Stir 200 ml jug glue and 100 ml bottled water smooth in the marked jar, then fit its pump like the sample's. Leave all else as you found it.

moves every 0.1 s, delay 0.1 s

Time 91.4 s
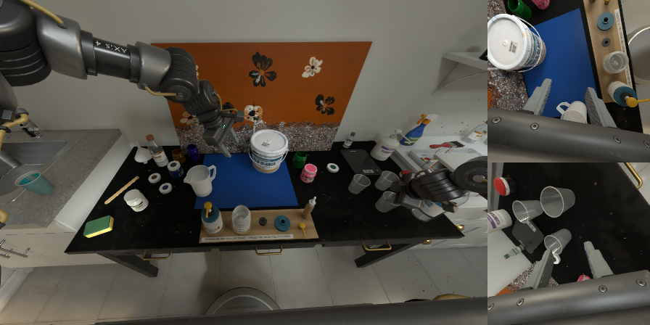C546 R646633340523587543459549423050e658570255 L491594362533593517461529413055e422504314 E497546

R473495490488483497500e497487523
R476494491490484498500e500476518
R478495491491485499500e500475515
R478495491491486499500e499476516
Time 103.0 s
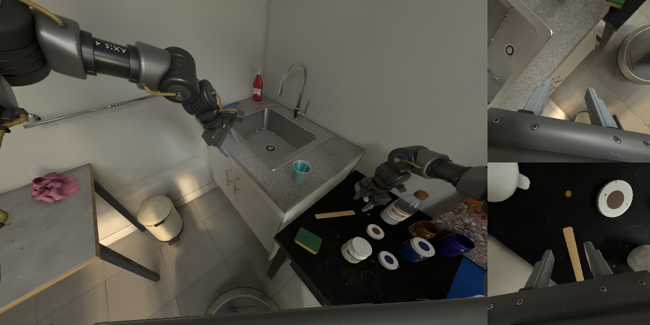C546 R634664346497600500511500401050e643567292 L491594362533593517461530413055e422504314 E497546

hold
R501500500
hold
hold
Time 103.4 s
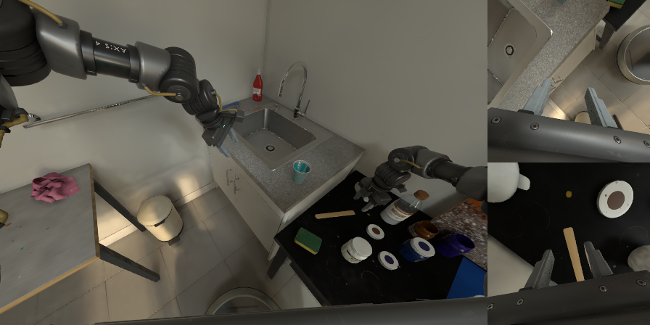C546 R634664346497600500511500401050e643567292 L491594362533593517461530413055e422504314 E497546

hold
R499511499
R498522499
R497533499
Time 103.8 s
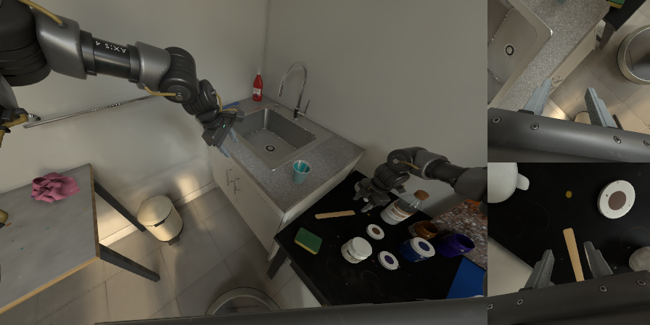C546 R634665346497600500511500401050e643568292 L491594362533593517461530413055e422504314 E497546

R498538500
R498536499
R499529500
R499518500
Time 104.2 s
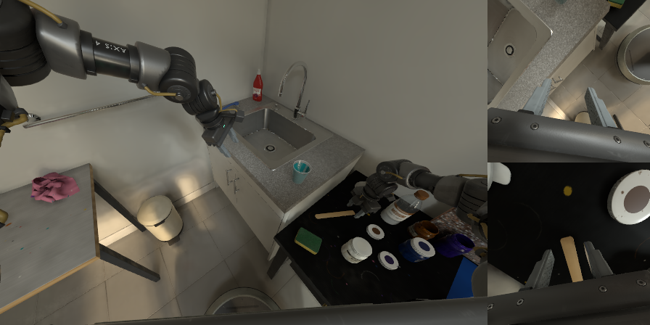C546 R633681345497600500511500401050e639576295 L491594362533593517461530413055e422504314 E497546

R500511500
R500505500
R500505500500500500493
hold
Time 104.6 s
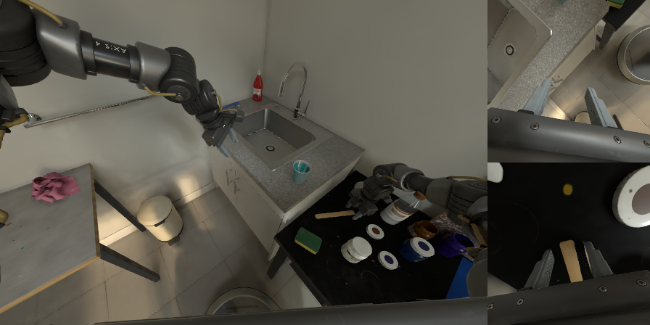C546 R634684346498600500511500401050e637579297 L491594363534593517462530413055e423504315 E497546

R500505500500500501493
R500505500500500501493
hold
R500505500500500501493
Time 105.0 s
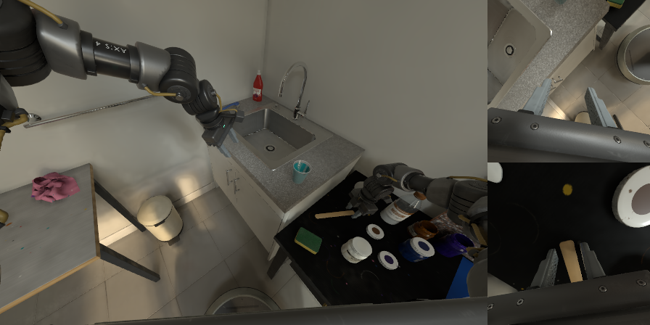C546 R634684346498600500511500401038e637579297 L491594363533593517461530413055e422504315 E497546

hold
R500505500500500500493
hold
R500505500500500501493
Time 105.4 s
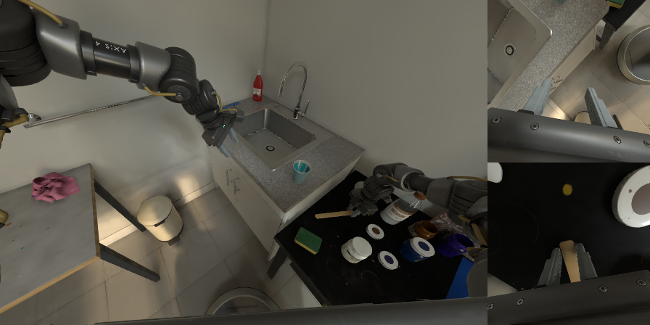C546 R634684346498600500511500401024e637579297 L491594362533593517461530413055e422504315 E497546

hold
R500505500500500501493
hold
R500505500500500500493
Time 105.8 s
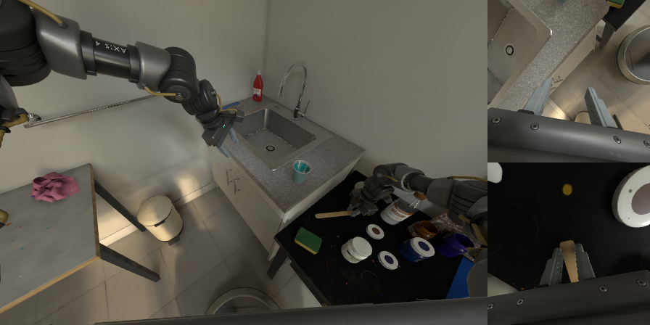C546 R634684346497600500511500401021e637579297 L491594362533593517461530413055e422504315 E497546

R500504500
R500496500
R500486500
R500477500
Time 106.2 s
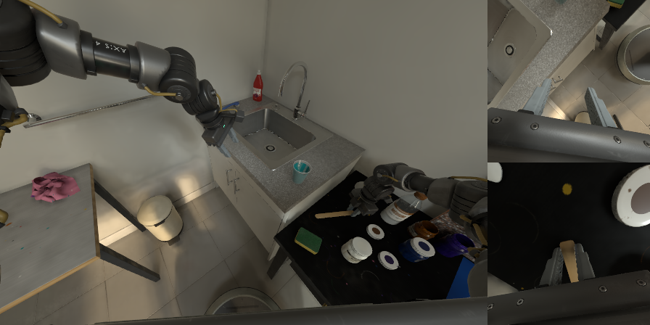C546 R633683345497600500511500401020e637578296 L491594362533593517461530413055e422504314 E497546

R499475500e508483497
R499483499
hold
R500499500
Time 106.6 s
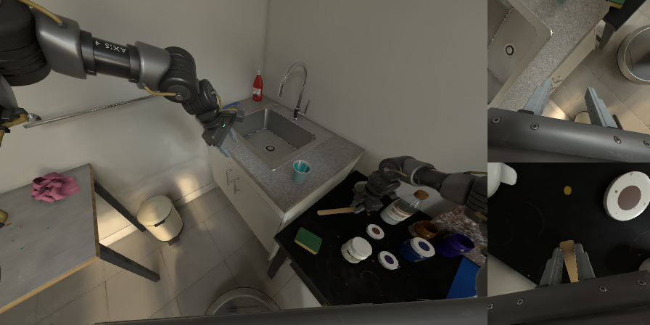C546 R633675346497600500511500401020e640573295 L491594362533593517461530413055e422504315 E497546

hold
hold
hold
hold
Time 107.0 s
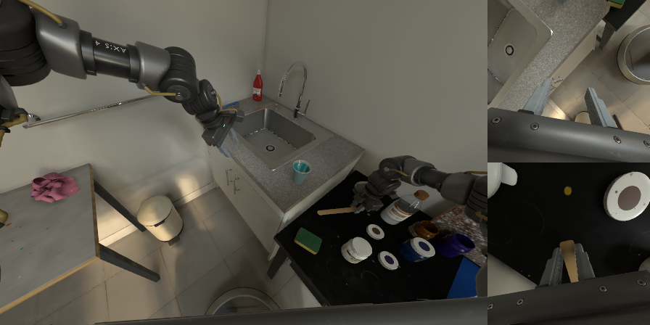C546 R633675345497600500511500401020e640573294 L491594362533593517461530413055e422504314 E497546

R500499499
hold
hold
R499500500
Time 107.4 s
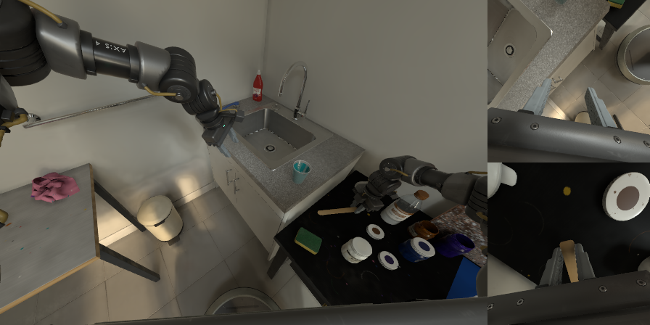C546 R633675345497600500511500401020e640573294 L491594362533593517461530413055e422504314 E497546

hold
hold
R500489500
R500476500
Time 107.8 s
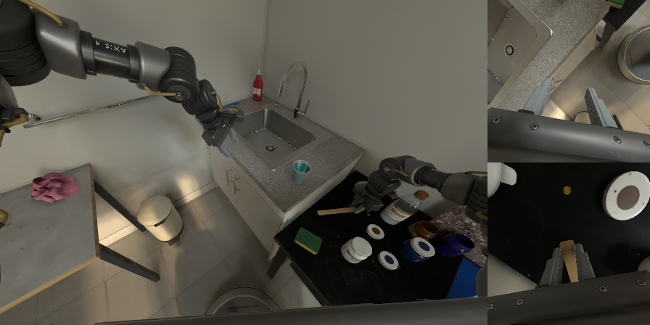C546 R633675345497600500511500401020e640573294 L491594362533593517461530413055e422504314 E497546

R500462500
R500453500
R500450499
R500448500
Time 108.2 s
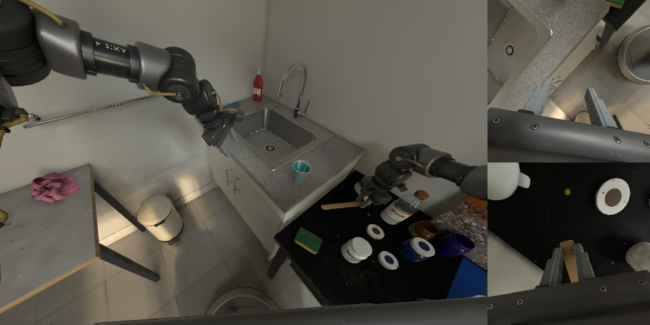C546 R633659345497600500511500401020e644566292 L491594362533593517461530413055e422504314 E497546

R499449500e506470497
R500449500e505465499
R500449500e503462498
R500449499e501463497
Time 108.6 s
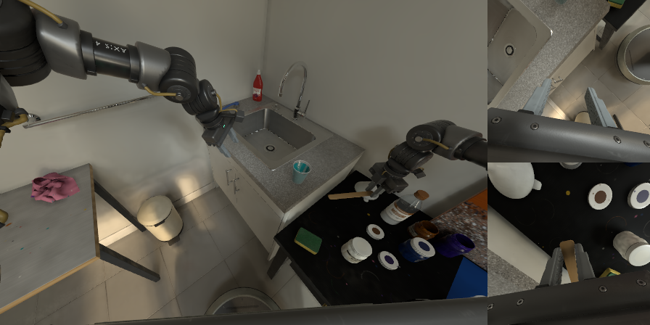C546 R633638345497600500511500401020e647554289 L491594362533593517461529413055e422504314 E497546

R500449500e500462497
R500450500e498465498
R499458500e497470499
R499470500e497478499
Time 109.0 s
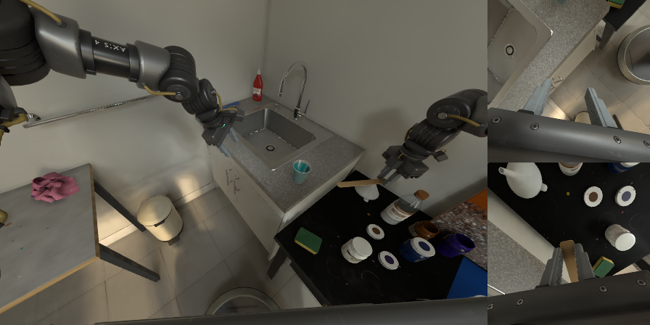C546 R633618345497600500511500401020e647539288 L491594362533593517461530413055e422504314 E497546

R500484500e497487501
hold
hold
hold
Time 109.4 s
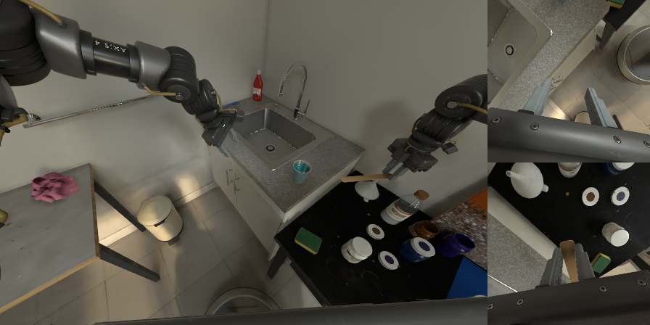C546 R633612345497600500511500401020e647533287 L491594362533593517461530413055e422504314 E497546

hold
hold
B498500494
B494500484
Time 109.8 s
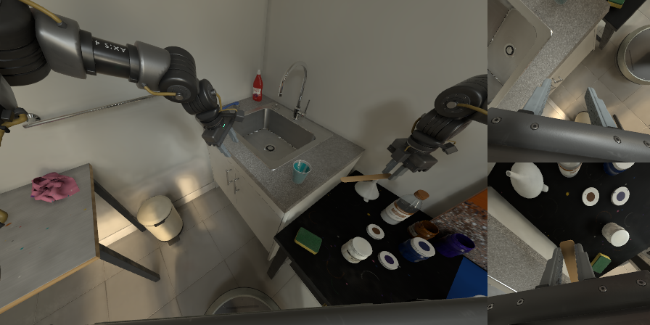C546 R633612345497600500511500401020e646533288 L491594362533593517461530413055e422504314 E497546

B490500470
R502499497 B486501458
R503499496 L503498497 B482501447
L503499498 B479501439
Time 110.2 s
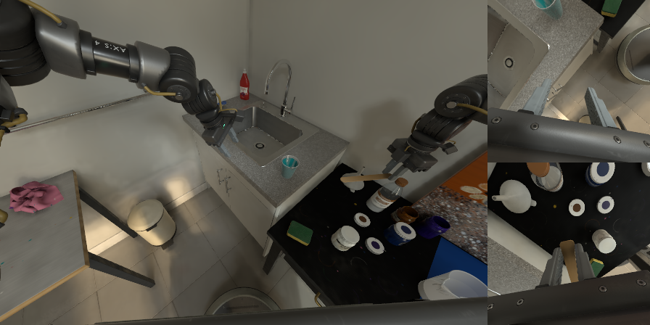C546 R633612345498600499511500401020e645533291 L491594362534593516461529413055e420504313 E497546

B477501432
R500499499 B474502426
B472502421
R500499498500501500500 L500499499 B471502417
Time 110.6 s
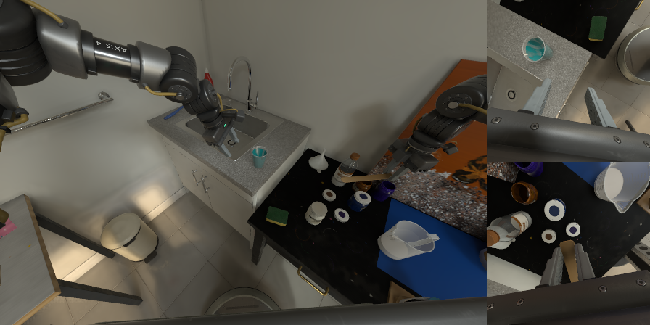C546 R634612345497600499511500401020e645533292 L492594362533593516461529413055e419504313 E497546

B472502418
B473502419
B473502423
B475502429
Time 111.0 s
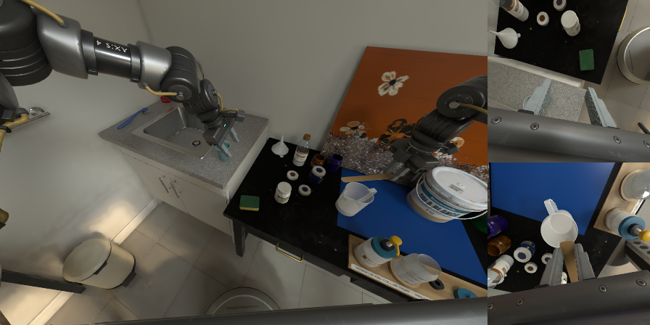C546 R633612345497600500510500400020e646533287 L492593362533593517461529413055e422504315 E497546

B477502436
B481502444
R499500501 B484501455
L498501502 B488501466
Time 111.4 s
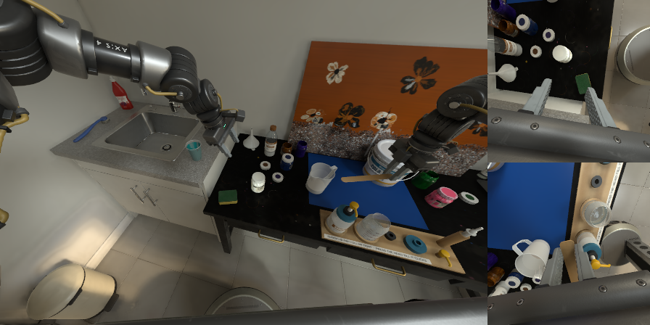C546 R633612345497600500510500400020e645533291 L492593363533593517461530413055e420504314 E497546

R497500503 L497501501 B492501479
B496501489
R497500502 L497501501
R498500501500499500500
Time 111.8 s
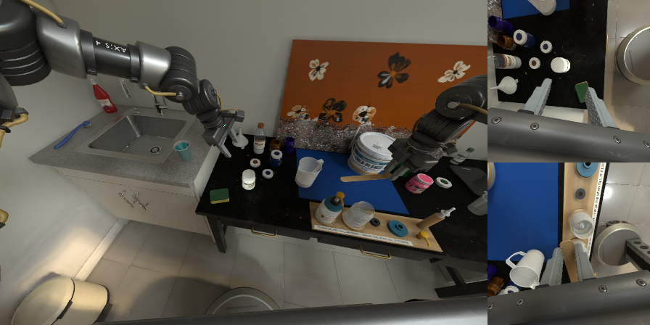C546 R633612345497600500510500400020e646533288 L491593362533593517461530413055e422504315 E497546

hold
R501500500
hold
hold
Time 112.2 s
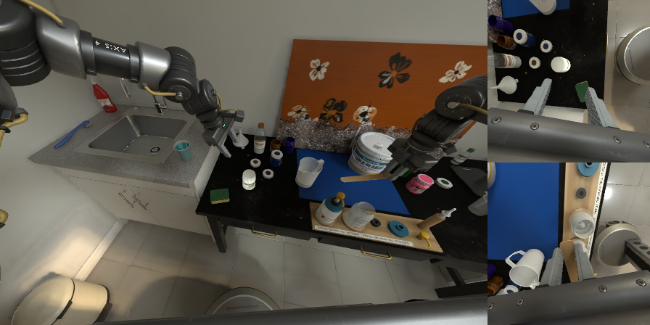C546 R633612345497600500511500401020e647533287 L491594362533593517461530413055e422504314 E497546

hold
hold
R489498498502490505500e504497492 B500500500
R478497494504479511500e507498487
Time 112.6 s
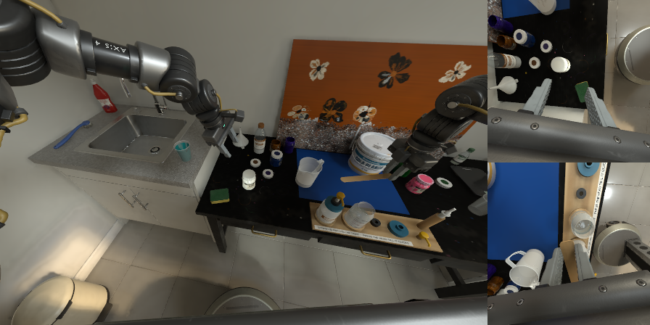C546 R633612345497600500512500401020e647533287 L491594362533593517461530413055e422504314 E497546

R465495491509466517500e512503479
R457494488513459520500
R453493488518456522500
R454492488521456522500
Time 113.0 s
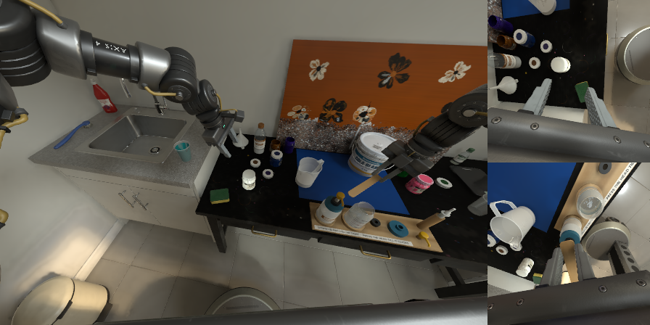C546 R618610342472596506554521419020e651534280 L491594362533593517461530413055e422504314 E497546

R459492489525457521500
R466491490529459521500
R477490491533461520500
R488490492536464519500
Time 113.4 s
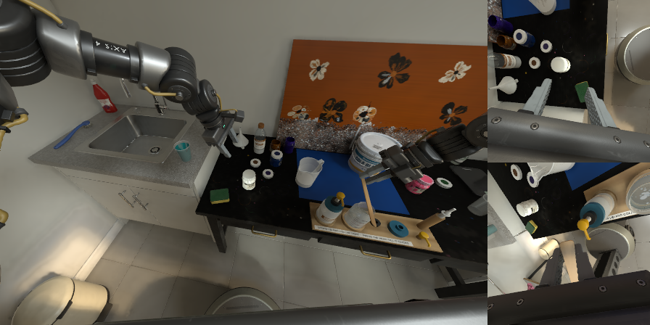C546 R603607337441580512576559474020e656542269 L491594362533593517461530413055e422504314 E497546

R499489493539467519500
R510490495541471518500
R521489496544474517500
R529490497545477516500
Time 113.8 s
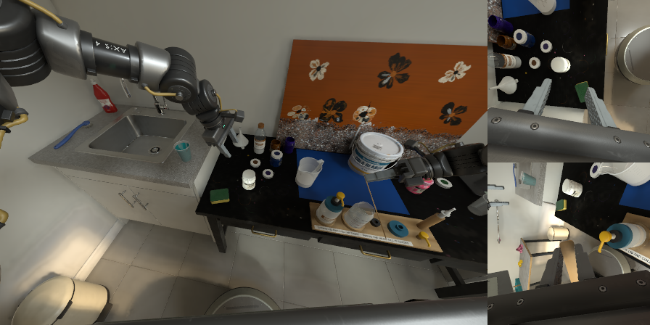C546 R604603335417554517555571543020e659548258 L491594362533593517461530413055e422504314 E497546

R533490498543483515500
R533491499540487513500
R527492499533491511500
R516495499520495507500
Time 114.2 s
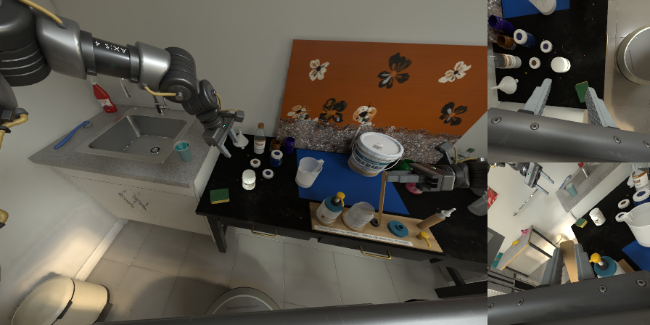C546 R617599334405525519528540587020e660551256 L491594362533593517461530413055e422504314 E497546

R508498498510498503500
R504498499506499502500
R504498500506500502500
R504498501506500502500
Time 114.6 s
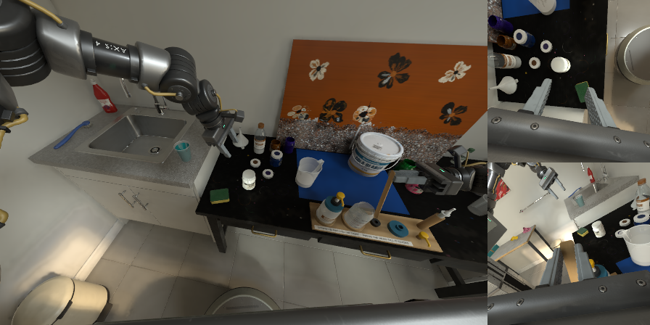C546 R620598334403517519523528593020e660553256 L491594362533593517461530413055e422504314 E497546

R505498500506499502500
R504498500506499502500
R504498500506499502500
R503498499506499502500
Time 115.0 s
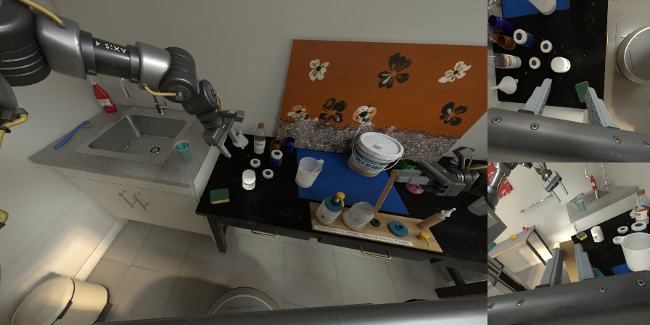C546 R623598334403513520522520595020e659555256 L491594362533593517461530413055e422504314 E497546

R503498498506499502500
R503498499506499502500e499513501
R504499499505500502500
R504499500505500502500
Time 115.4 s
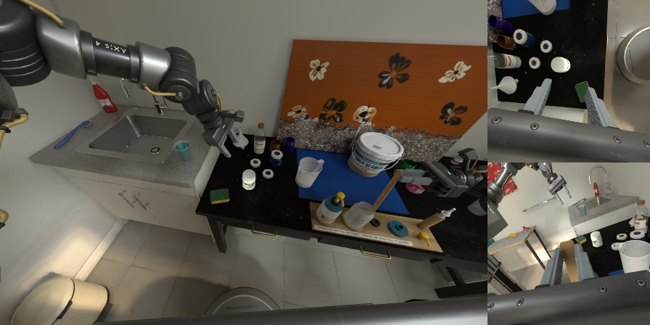C546 R624597334402509519520512597020e659560257 L491594362533593517461530413055e422504314 E497546

R504499500506499502500
R504499500506499502500
R505501499506500502500e498517501
R505505499505500502500
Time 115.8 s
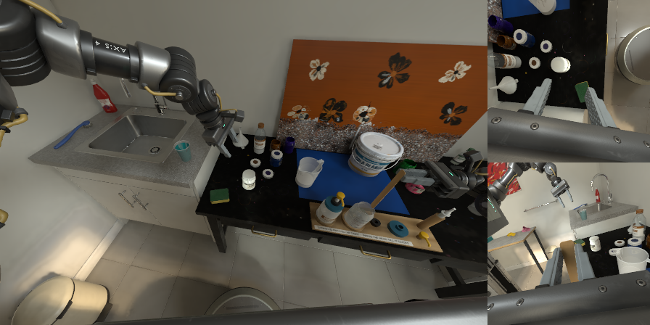C546 R626597334402505519519505598020e658565257 L491594362533593517461530413055e422504314 E497546

R504508499505500501500
hold
hold
hold
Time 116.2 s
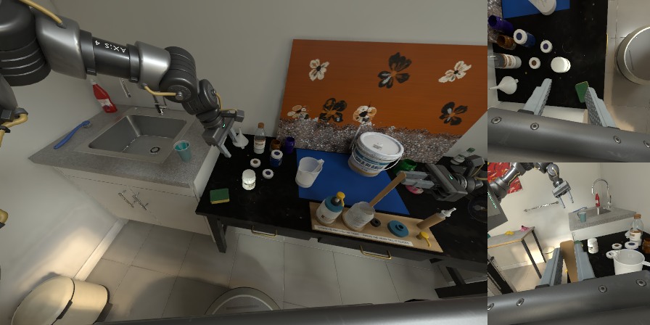C546 R628599333402503519519500598020e657570257 L491594362533593517461530413055e422504314 E497546

R500507500
R500517500
R500530500
R500539500
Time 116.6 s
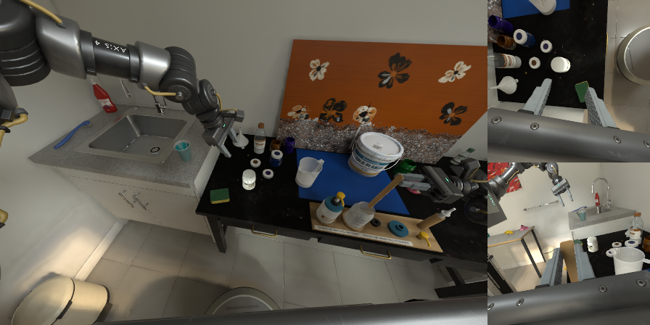C546 R628603334402503519519500598020e657572258 L491594362533593517461530413055e422504314 E497546

R500547500
R499551500
R499547500
R499540500
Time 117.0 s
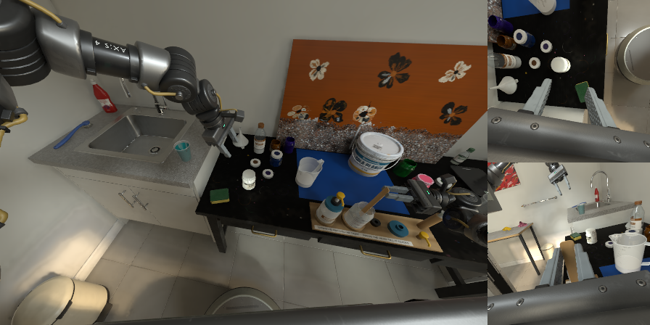C546 R628622333402502519519500598020e651585263 L491594362533593517461530413055e422504314 E497546

R500527501501500499500
R500517502502500499500
R498507502503500501500
R496502502502500504500
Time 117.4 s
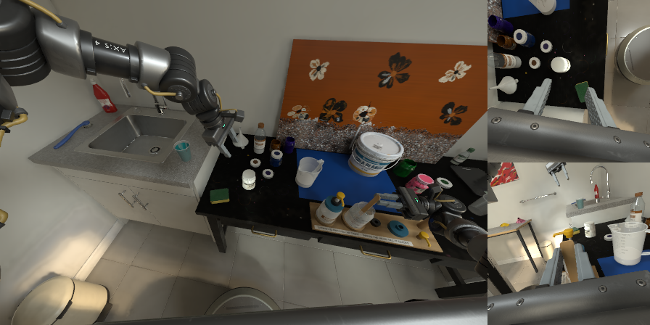C546 R628632334402503520520498598020e645595269 L491594362533593517461530413055e422504314 E497546

R495500498498499506500
R496500495494499505500
R499499493492500500500
R505499493493500494500
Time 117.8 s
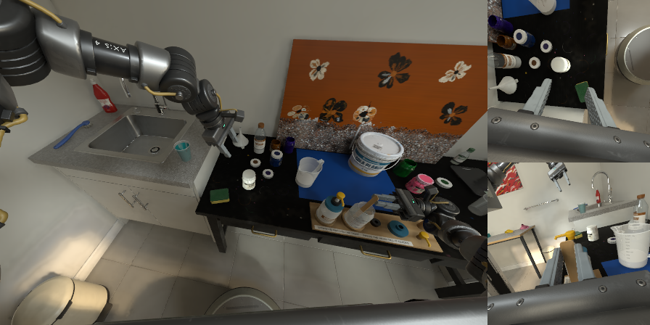C546 R626633333402497519519504598020e643597269 L491594362533593517461530413055e422504314 E497546

R508499497497500490500
R509500502503500490500
R505500507508500494500
R501500509510500499500
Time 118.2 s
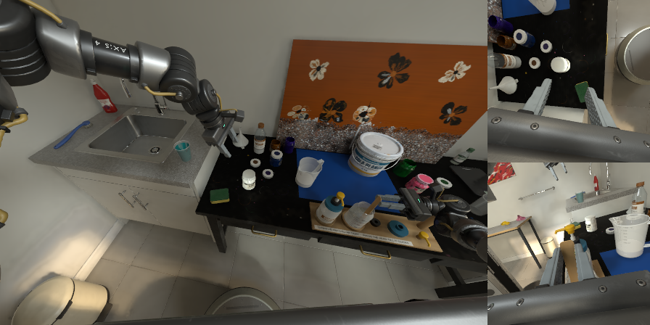C546 R629633333402509519519502598020e647592268 L491594362533593517461530413055e422504315 E497546

R495500508509500505500
R492499504505500509500
R490500498499499510500
R493500494494499508500
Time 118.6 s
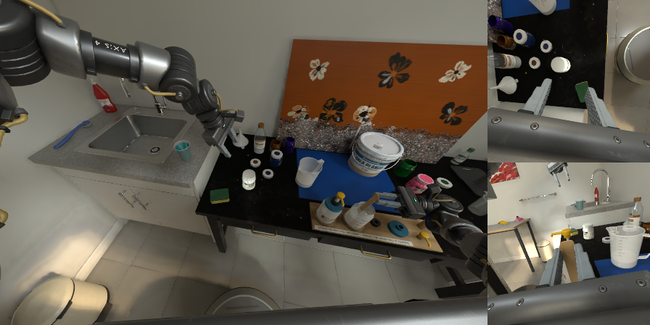C546 R627632335402500520520494598020e643596271 L491594362533593517461530413055e422504314 E497546

R498500491490500503500
R503499491490500497500
R507499494494500492500
R509500499499500489500
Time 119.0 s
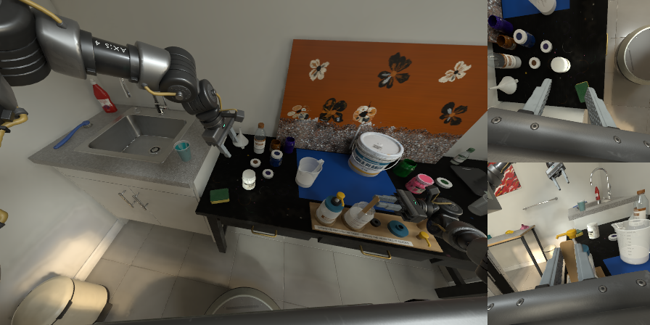C546 R627632332402500519519507598020e644596267 L491594362533593517461530413055e422504314 E497546

R507500505505500491500
R504500509509499495500
R498500509510499502500
R493500506508500507500
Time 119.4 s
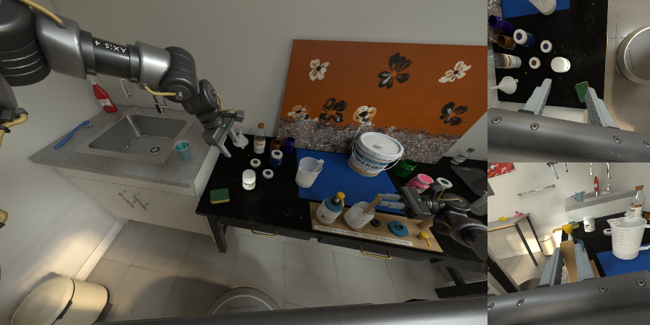C546 R629633334402509519519497598020e646592269 L491594362533593517461530413055e422504314 E497546

R491500501502500510500
R492499497497500510500
R495499493492500506500
R499500491490500500500
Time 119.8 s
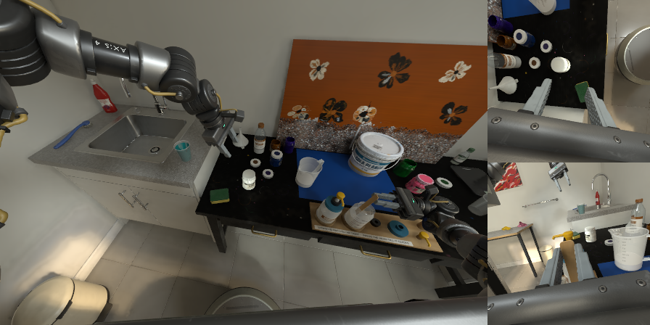C546 R626633334402496519519498598020e642598270 L491594362533593517461530413055e422504314 E497546

R505500492491500494500
R508500496496500491500
R509499501502500490500
R506500506507499492500
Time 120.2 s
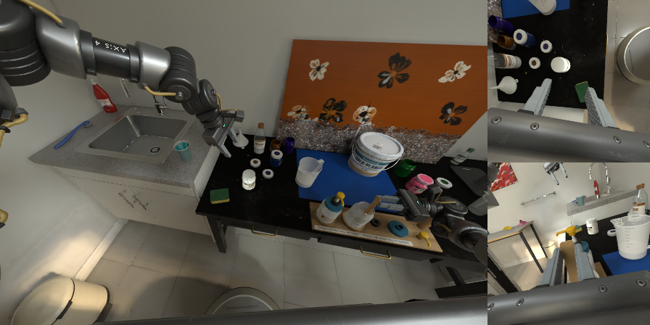C546 R628633332402506519520506598020e646593267 L491594362533593517461530413055e422504314 E497546

R501500509510499498500
R496500509510500504500
R492500504505500509500
R491500499500500510500
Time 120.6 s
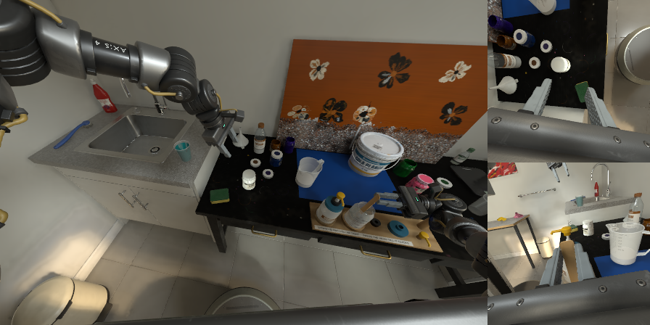C546 R628633335402504520519494598020e644594270 L491594362533593517461530413055e422504314 E497546

R493499495494500508500
R496499492490500504500
R502499491490500498500
R506500493493499493500
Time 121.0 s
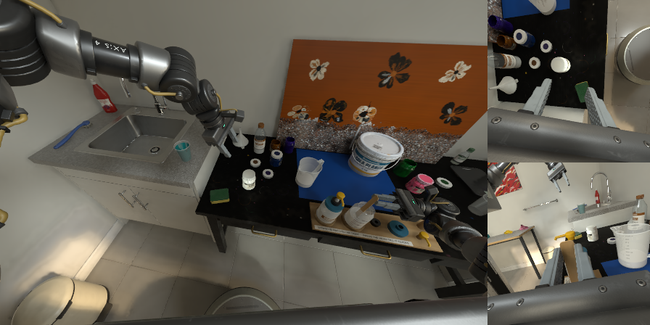C546 R626632333402497519519502598020e643597268 L491594362533593517461530413055e422504314 E497546

R509500498499499490500
R508500504504500490500e506486505
R504500508509500494500
R500500509510500500500
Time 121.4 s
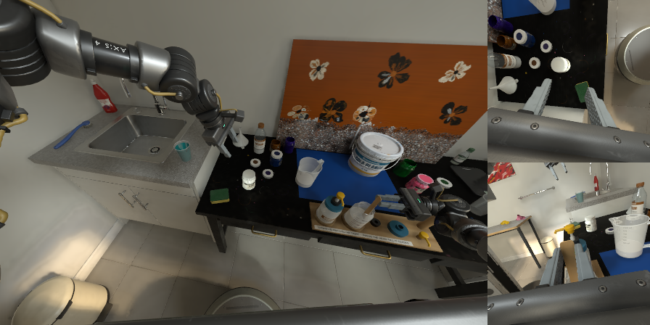C546 R629633333402509519519502598020e647591268 L491594362533593517461530413055e422504314 E497546

R494500506508500506500
R491500503504500510500
R492500498498500510500
R494500493492499508500
